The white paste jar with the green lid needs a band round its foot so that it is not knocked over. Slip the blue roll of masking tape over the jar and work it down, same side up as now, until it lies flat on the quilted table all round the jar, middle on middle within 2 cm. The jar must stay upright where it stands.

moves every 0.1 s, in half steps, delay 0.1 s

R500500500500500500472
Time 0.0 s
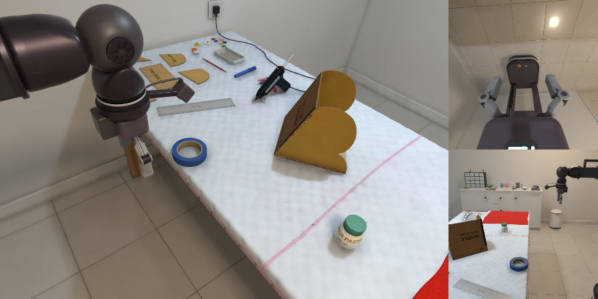C543 R468586335500600500560501420070e447537320

R501500517
R503500544
R507500575
R507500597
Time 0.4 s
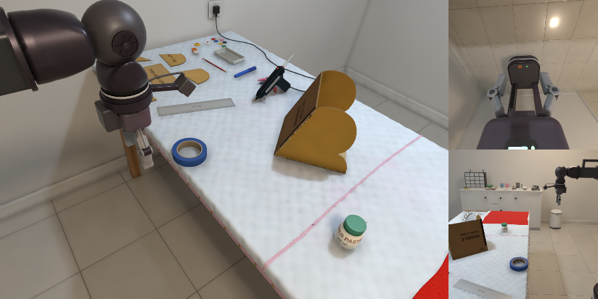C543 R468586341500600500560500420047e448537324

R508500606
R506500607
R506500607
R506500607
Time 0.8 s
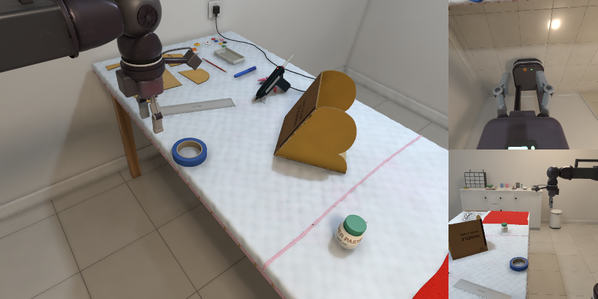C543 R469586364500600500560500420042e451537344

R508500609
R508500606
R508500606
R508500606
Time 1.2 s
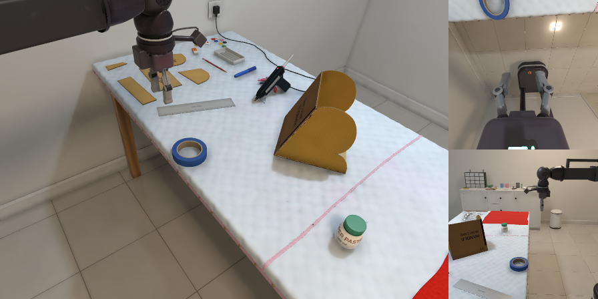C543 R471586387500600500560500420042e454537366

R508500609
R508500609
R506500607
R506500607
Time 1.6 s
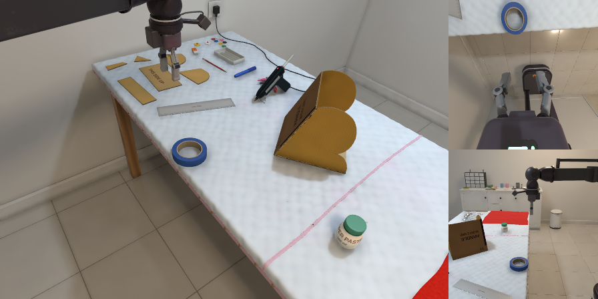C543 R472586410500600500560500420042e457537388

R508500600
R507500592
R505500571
R501500545
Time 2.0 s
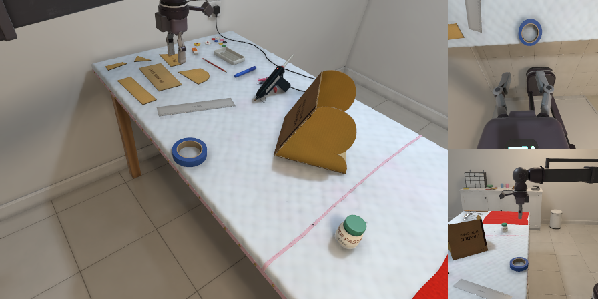C543 R473586431500600500560500420042e459537409

R501500523
R502500510
R502500504
hold
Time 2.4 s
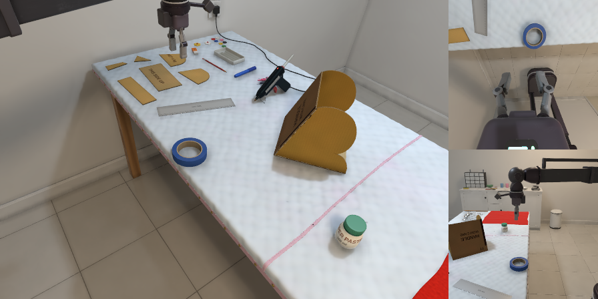C543 R474586436500600500560500420042e460537415

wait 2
R500502500
R500508500e499508501
R500518500e499518501
R500526500e499528501
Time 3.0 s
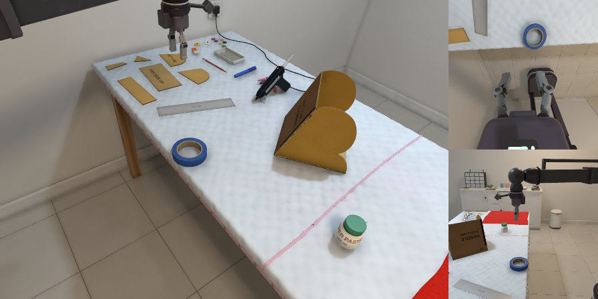C543 R474587436500600500560500420042e460538415

R500536500e499536501
R500542500e499540501
R500550500e499544501
R500556500e499544501
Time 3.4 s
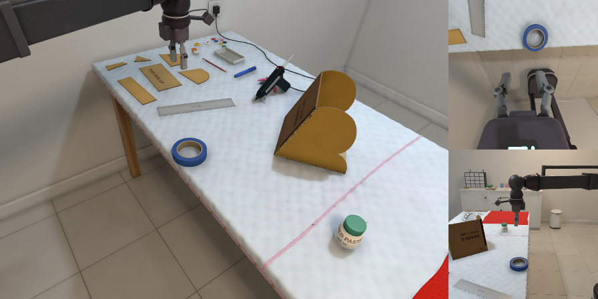C543 R474595436500600500560500420042e460545415

R500556500e499544501
R500558500e499544501
R500558500e499544501
R500558500e499544501
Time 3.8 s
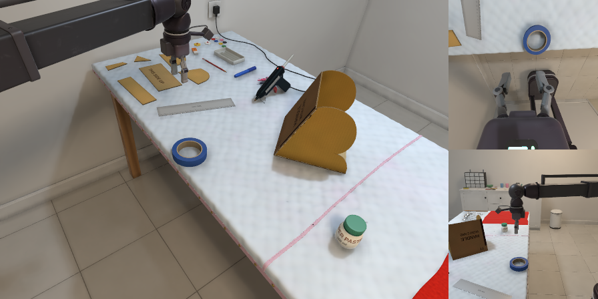C543 R474605436500600500560500420042e460555415

R500556500e499544501
R500556500e499544501
R500558500e499544501
R500556500e500544500
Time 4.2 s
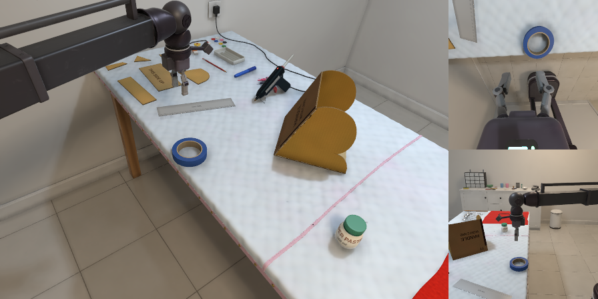C543 R474615436500600500560500420042e460565415

R500556500e500544500
R500556500e500544500
R500556500e500544500
R500560500e500544500
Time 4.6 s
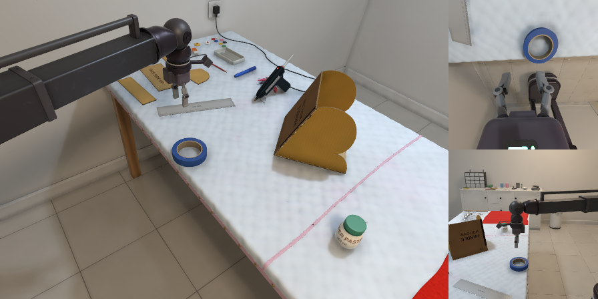C543 R474625436500600500560500420042e460575415

R500558500e500544500
R500556500e500544500
R500558500e500544500
R500556500e500544500
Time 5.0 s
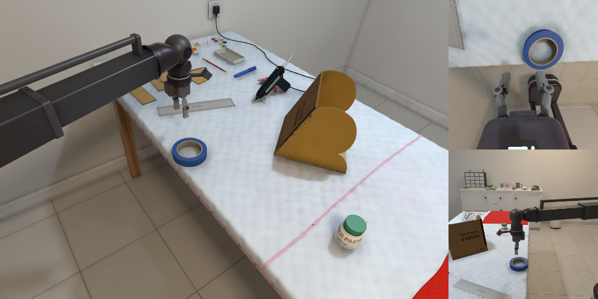C543 R474635436500600500560500420042e460585415

R501558499e500544500
R500558500e500544500
R500556500e499544501
R500556500e499544501
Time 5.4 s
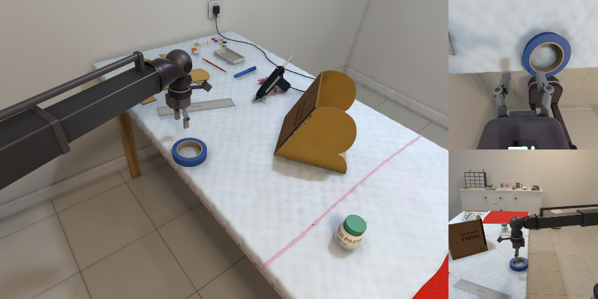C543 R474645436500600500560500420042e460595415

R500552500e499544501
R500544500e499544501
R500532500e499532501
R500518500e500518500
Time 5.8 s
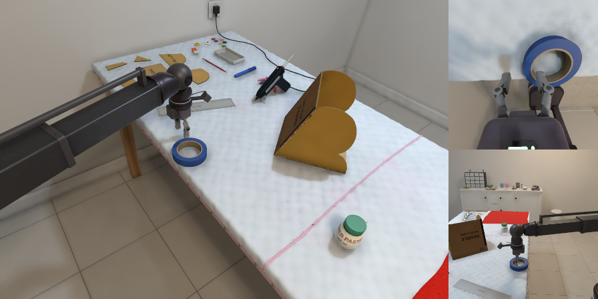C543 R474655436500600500560500420042e460605415

hold
hold
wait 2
R497500489
R495500479
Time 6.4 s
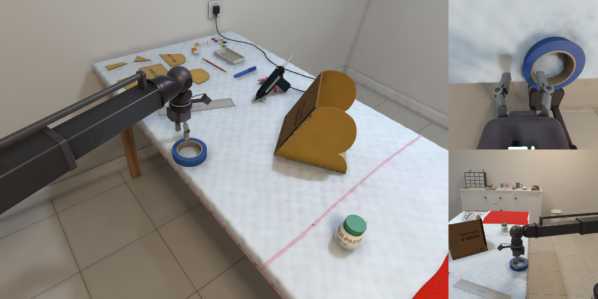C543 R474656436500600500560500420042e460607415

R495500482
R497500492
hold
R501500499
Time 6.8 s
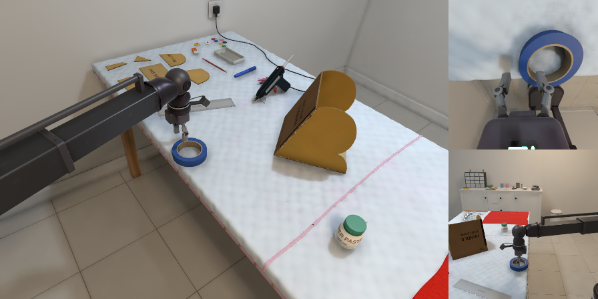C543 R473656433500600500560500420042e459607412

hold
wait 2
R500504500
R500518500e499518501
R500530500e499532501
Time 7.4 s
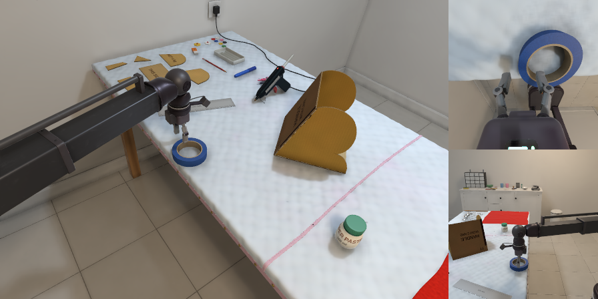C543 R473656433500600500560500420042e459608412

R500536500e499536501
R500526500e499526501
hold
hold
